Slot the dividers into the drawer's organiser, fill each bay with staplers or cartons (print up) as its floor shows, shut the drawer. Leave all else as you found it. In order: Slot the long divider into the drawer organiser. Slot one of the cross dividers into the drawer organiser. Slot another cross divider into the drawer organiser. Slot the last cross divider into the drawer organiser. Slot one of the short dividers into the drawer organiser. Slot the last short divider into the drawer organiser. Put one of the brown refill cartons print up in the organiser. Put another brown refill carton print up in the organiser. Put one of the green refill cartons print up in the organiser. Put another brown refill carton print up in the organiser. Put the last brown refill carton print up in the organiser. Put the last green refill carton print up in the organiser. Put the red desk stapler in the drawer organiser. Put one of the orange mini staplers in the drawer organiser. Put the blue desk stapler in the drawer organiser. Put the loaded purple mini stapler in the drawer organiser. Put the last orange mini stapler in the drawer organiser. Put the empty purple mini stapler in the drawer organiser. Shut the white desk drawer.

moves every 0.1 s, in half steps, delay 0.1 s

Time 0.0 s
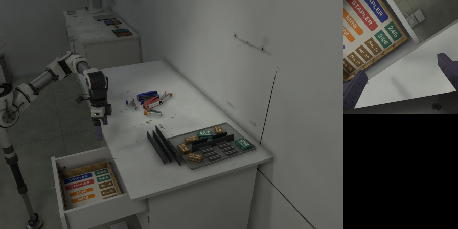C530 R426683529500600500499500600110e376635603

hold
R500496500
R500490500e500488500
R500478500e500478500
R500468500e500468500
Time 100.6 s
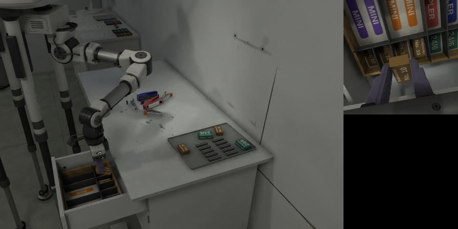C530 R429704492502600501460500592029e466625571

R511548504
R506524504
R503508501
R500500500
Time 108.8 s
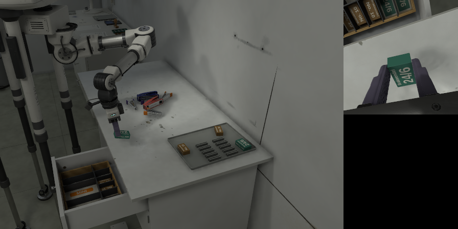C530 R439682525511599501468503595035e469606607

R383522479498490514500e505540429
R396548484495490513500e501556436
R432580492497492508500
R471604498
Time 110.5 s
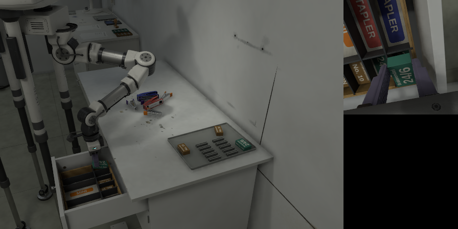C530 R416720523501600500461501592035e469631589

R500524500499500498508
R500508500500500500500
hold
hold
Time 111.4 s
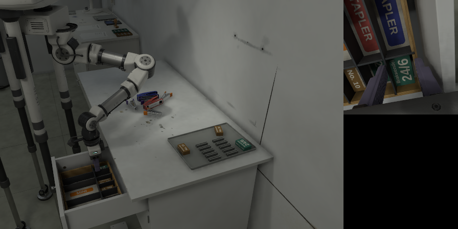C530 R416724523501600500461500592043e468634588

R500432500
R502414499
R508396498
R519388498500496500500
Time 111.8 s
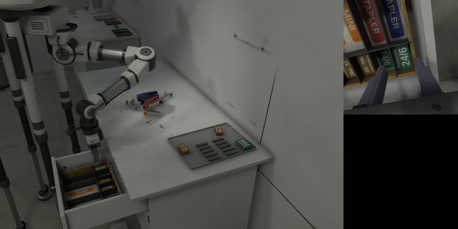C530 R417708523501600500461500592043e470625589

R546398494502482499500
R575418492504464498500e500456542
R601448489506450499500
R613474487506442499500
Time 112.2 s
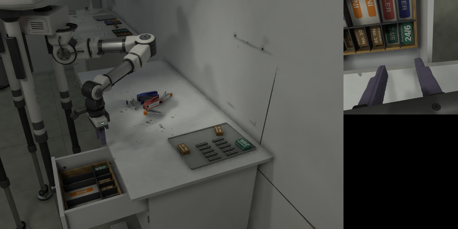C530 R428688521502600502445500584043e470612596

R621488486507438497500
R622494488507440497500
R620498489505442497500
R620498489505444497500
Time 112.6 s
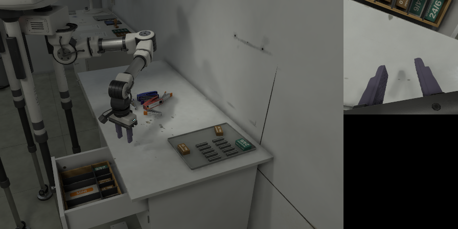C530 R454685519501600508414496551043e470610601

R620496489507444497500
R619496487506442495500
R619496485505442496500
R618496488505444497500
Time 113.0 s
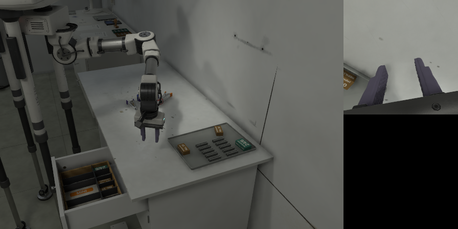C530 R480684516498599512401497510043e470610597

R618496488507444497500
R615496487506446495500
R598498488505454496500
R575498490503464497500
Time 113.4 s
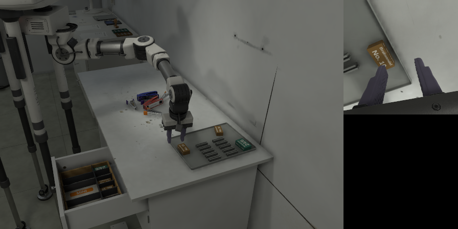C530 R505683513493599515405498469043e470612586

R541500494503480497500
hold
R501500497
hold
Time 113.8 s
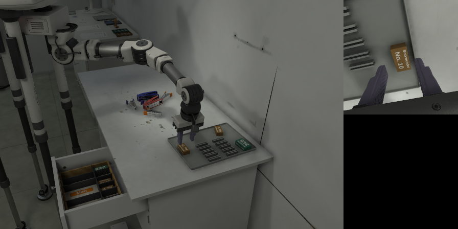C530 R513683513492598516410500457043e469614578

R500500500
R500504500
R502518499511500504500
R501532497522500510500
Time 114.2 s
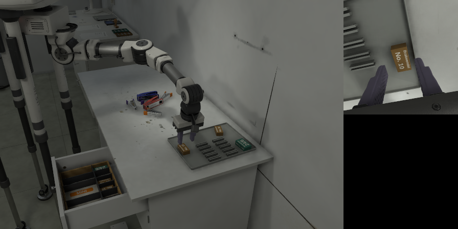C530 R513683513492598517409500458043e469614578

R499538494522502510500
R499536498517502508500
R501530502e485518458
R500526500503500501500
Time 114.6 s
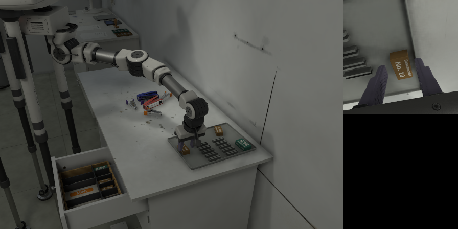C530 R513691512486594530409500458043e464620563

R500514500
R499508498
hold
R500498500500500500483
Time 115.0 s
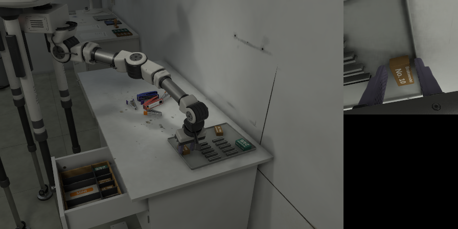C530 R513694512486594531409500458043e463622561

R500500500
hold
hold
hold
hold
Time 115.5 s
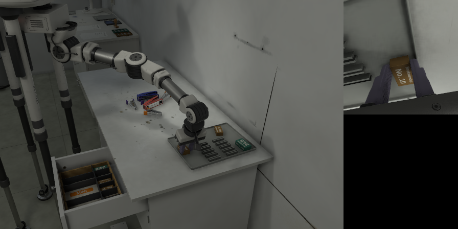C530 R513694512486594531409500458029e463622560

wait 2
R498478501
R492456497500502500500
R470450487496512502500
R441460477495526503500
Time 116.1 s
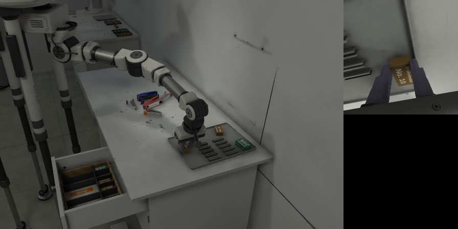C530 R512690512486594531409500459029e464619562

R415474469491546504500
R398486461487562506500
R390494458485564507500
R387498455485562507500
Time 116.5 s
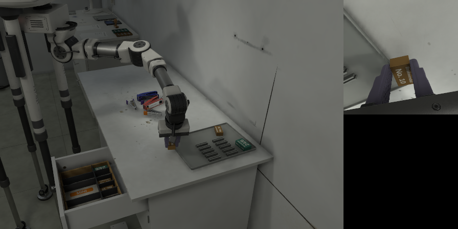C530 R496683505493596528401496490029e467612571

R387500455485562507500
R385498456485562507500
R385498456485560507500
R387500455485560507500
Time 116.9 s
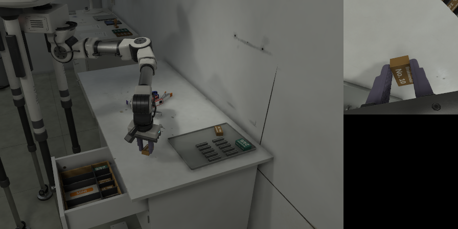C530 R471683496501598519407494536029e468609573

R387500455485560507500
R387502455487562506500
R393520459485568507500
R406542464485566507500
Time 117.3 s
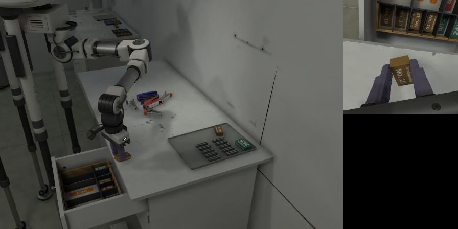C530 R446683486503600507433497574029e466610568

R439574478491542504500
R471600489
R497604499
R510592507
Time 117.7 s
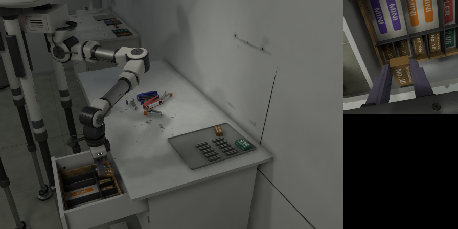C530 R432698481502600500460501592029e464619562

R514570507
R511550506
R505526502e499524507
Re500512504
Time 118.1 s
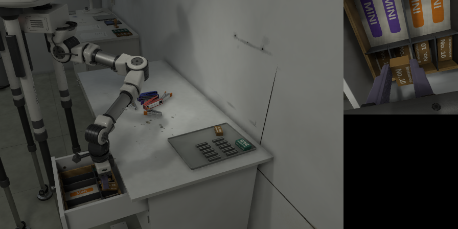C530 R435714482501600500460501592029e463627562

hold
hold
R500518500
R498536501
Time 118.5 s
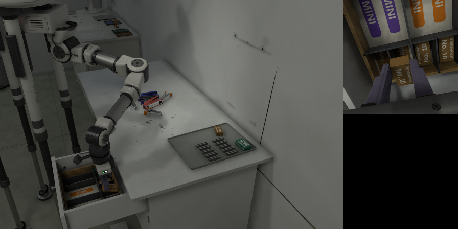C530 R435715482501600500460501592029e463629563

R498544501
R500538500500500500508
R500524500
R500508500
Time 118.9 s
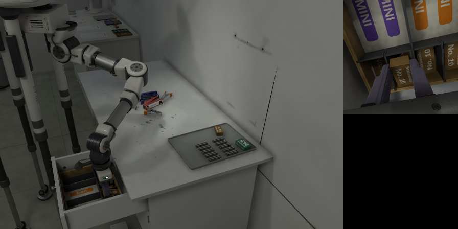C530 R434723482501600500460501592029e462633562

hold
hold
hold
R500478500
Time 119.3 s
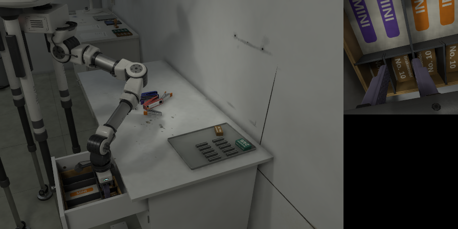C530 R434724482501600500460501592037e462634562

R500454500
R502428499
R503410501
R509394505
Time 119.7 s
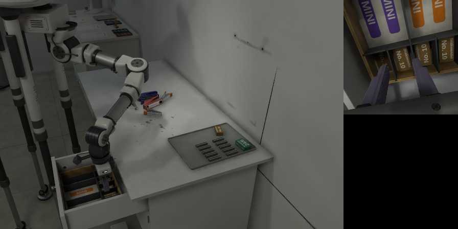C530 R435712482501600500460501592037e463629563

R518390509500496500500
R530410517500482500500
R540438525503462501500
R550460532504440500500
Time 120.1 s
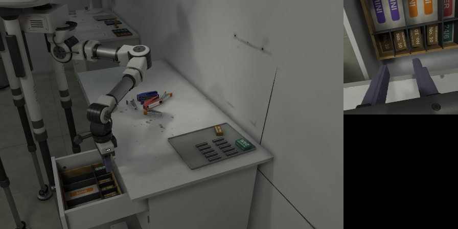C530 R439692485502600500451501587037e466616568

R556474536504426498503
R563486541504420498500
R570492547505418497500
R575496549505416497500
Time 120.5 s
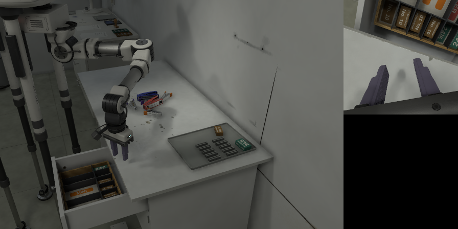C530 R452686493501600504413499549040e468612577

R575498549505418497500e507500548
R575500549504418498500e506506546
R575500547504418498500
R575498547504418500503
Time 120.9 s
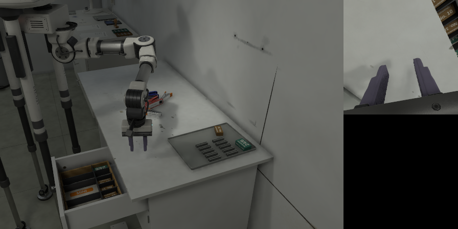C530 R468686504499600507401499488040e470612587

R573500548505418502500
R575498547503418503500
R575498547502420504500
R575498547502420504500
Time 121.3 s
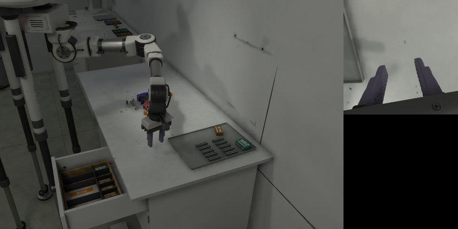C530 R485686514492599507426499433043e470612596

R575498547503418503500
R580498549503418503500
R586498553503420503500
R589498554503424503500
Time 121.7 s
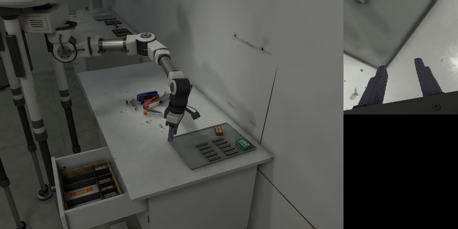C530 R502685525486599502478499402043e470613602

R588498552501426502500
R578500545499424503500
R566500538498422501500
R562498535498420501500
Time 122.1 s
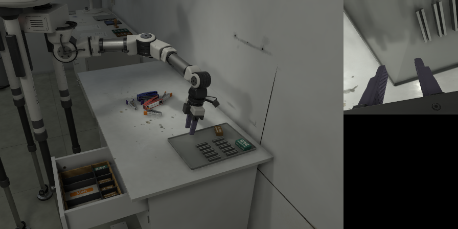C530 R519685535484598493535500406043e470614606

R565498536496418502500
R568498537496418502500
R570498538496420502500
R571498540496420502500
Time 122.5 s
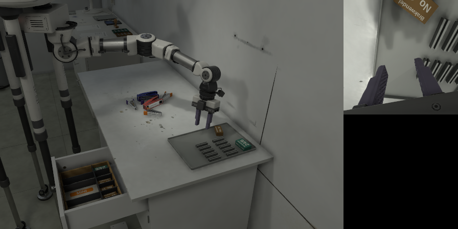C530 R534684543489598483583499444043e469615608

R572500542496420502500
R569500539498426501500
R559498532498438501500
R535498519498464501500
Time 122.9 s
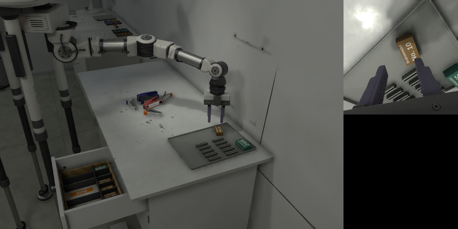C530 R549684552499597477600500497043e469616607

R512500508500488500500
hold
hold
R498516501484500499500
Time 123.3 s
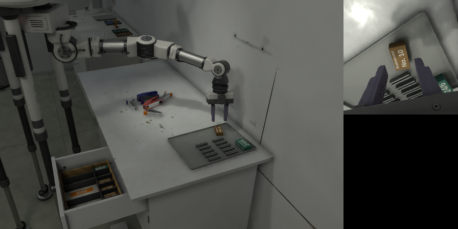C530 R552684554501597477600500508043e470617606

R497530503468500497500
R499534507467500495500
R499530503474502497500
R499530498487502500500
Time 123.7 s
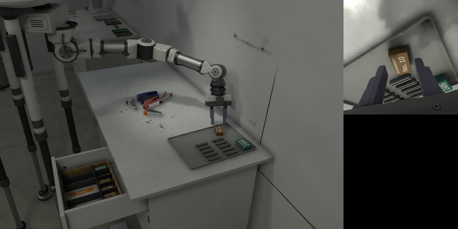C530 R551690554504591459600500508043e468623614

R500528500496500500500
R500516500
hold
hold
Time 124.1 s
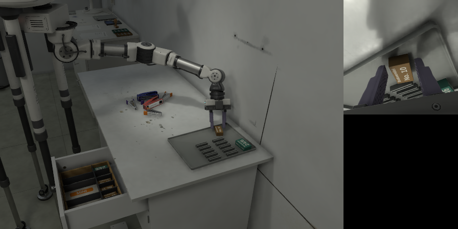C530 R551694554504589455600500507043e467627615

R499502498500500500483
hold
hold
hold
hold
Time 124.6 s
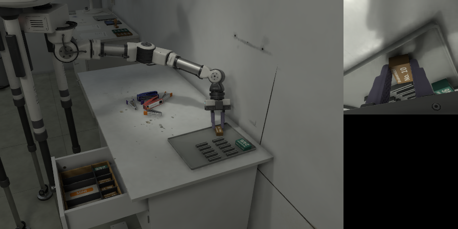C530 R551694554504589455600500507029e467627615

hold
R498476501
R494456496500502500500
R478450486500510500500
R461460472502522499500
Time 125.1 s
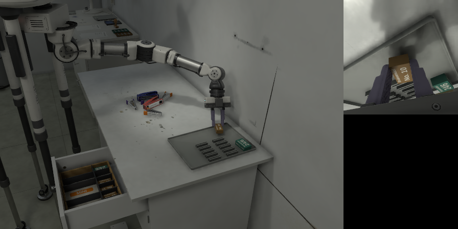C530 R551690554504589455600499507029e467625617

R446474465505546497500
R440484461507570497500
R432494457507582497500
R424498454506584495500
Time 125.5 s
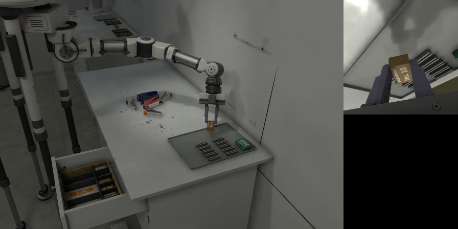C530 R540683547491591459597498474029e468621616

R418498452506582495500
R420498451508582494500
R420498451509582496500
R420498451509582496500
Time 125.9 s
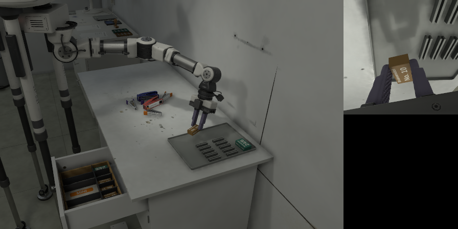C530 R523683537475594475563497423029e469619608

R422498450504582494500
R424498449501582493500
R426498448499582494500
R427500448497582493500
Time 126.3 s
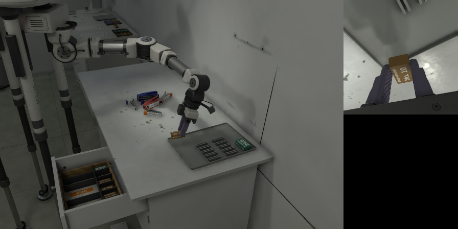C530 R506683526471596497506499400029e470616600

R427500448495582494500
R427498448495582494500e500498462
R427498446494582492500
R428498445494582492500
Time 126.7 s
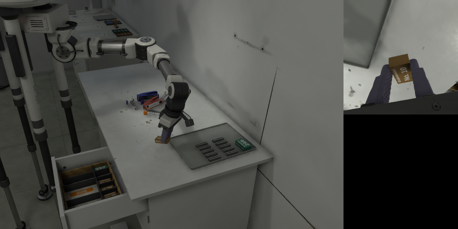C530 R490683514479597510447498416029e470615592

R428498445495582494500
R427498443495580494500
R427500441494580496500
R427498441492582502500
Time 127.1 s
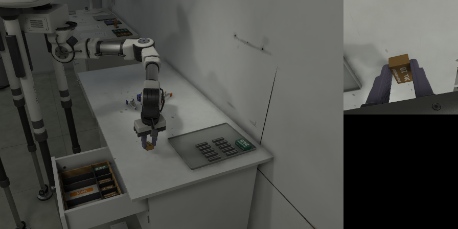C530 R474682502493599515407500462029e469613582

R427498441491582504500
R424498440491582504500
R424500440491582504500
R424500440492582506500
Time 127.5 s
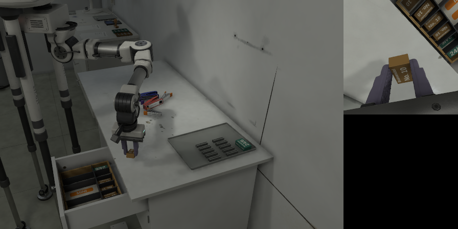C530 R458682489501599511403498523029e467613572

R431506446492582506500
R437512450491580504500
R448524458491574504500
R458540466493564503500
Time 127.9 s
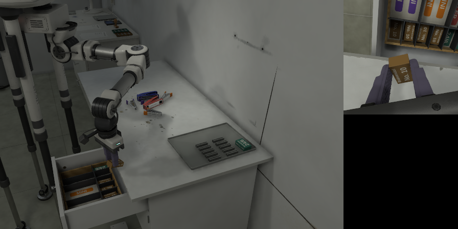C530 R443683477502600503434498575029e464615562

R476570476495540503500
R489594485
R503602497e490560493
R512594503
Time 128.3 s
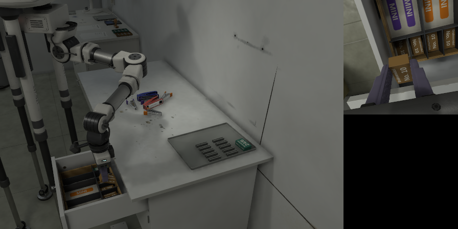C530 R437697472500600499461501592029e462622557

R514576507
R511552506
R505526502
R503508501
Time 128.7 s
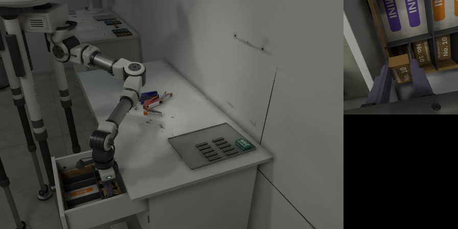C530 R440714472500600499460501592029e460632557

hold
hold
hold
R500516500500502500500
R500534500
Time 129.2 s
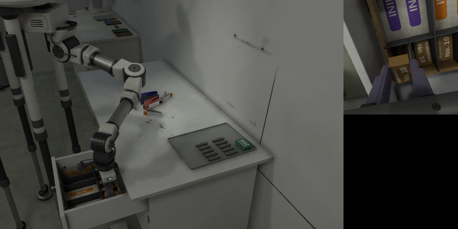C530 R440715473500600499460501592029e460632558

R500542500
R500536500500500500510
R500522500500500500508
hold
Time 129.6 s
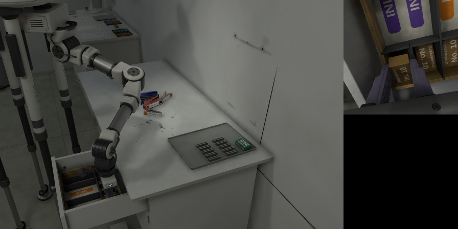C530 R440723473500600499461501592029e459636557

hold
hold
hold
hold
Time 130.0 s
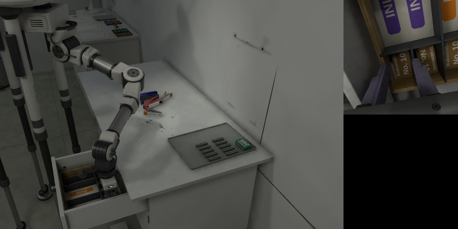C530 R440724473500600499461501592037e459637556

hold
R500480500
R500454500
R499426498
R502406499
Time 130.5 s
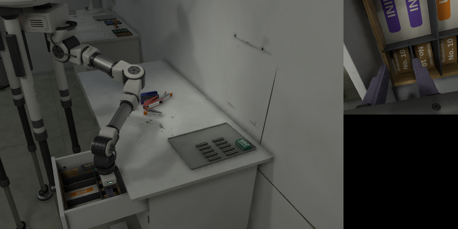C530 R440717473500600499461501592037e460634557

R511392504
R519390509501496502500
R531410514503480501500
R541438518506462499503
